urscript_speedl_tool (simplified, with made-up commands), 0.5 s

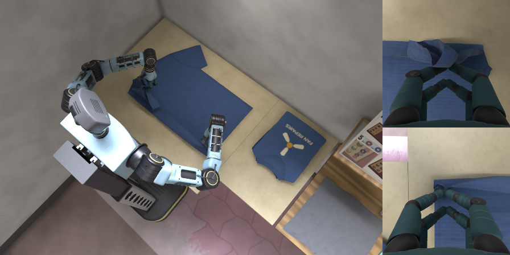R -52 1620 469, -22 94 -26, -76 0 65, 0, tips 18 -10 129, 19 5 128, -19 6 128, -19 -5 128. L -397 1569 815, -24 93 -28, -76 0 65, 0, tips 19 10 128, 19 -5 127, -19 -4 126, -19 5 127. Base. Camera 1700, -9 94 33, 100 9 0

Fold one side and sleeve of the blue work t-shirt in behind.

right: speedl(in_tool([-0.031, -0.002, 0.008, -0.01, 0.20, 0.00]), a=5)
right: rq_move(255)
right: set_thumb([0.000, 0.000, 0.000])
right: set_index([0.000, 0.000, 0.000])
right: set_middle([0.000, 0.000, 0.000])
right: set_ring([0.000, 0.000, 0.000])
left: speedl(in_tool([-0.058, 0.000, 0.011, 0.00, 0.16, 0.00]), a=5)
left: rq_move(255)
left: set_thumb([0.000, -0.002, -0.002])
left: set_index([0.000, 0.002, -0.002])
left: set_middle([0.000, 0.000, 0.000])
left: set_ring([0.000, 0.000, 0.000])
set_base([0.000, 0.000, 0.000])
